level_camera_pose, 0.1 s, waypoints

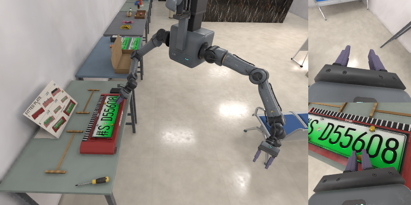R -314 1002 1158, -64 68 -34, -47 0 88, 17. L 625 922 530, -51 61 -60, -76 0 65, 56. Base. Camera 1100, 1 66 76, 100 -1 0
R422750540436568466453500588017 L656731383449561440424500565056 B500500500

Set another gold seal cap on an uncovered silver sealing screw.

R422752540435568467454499589000
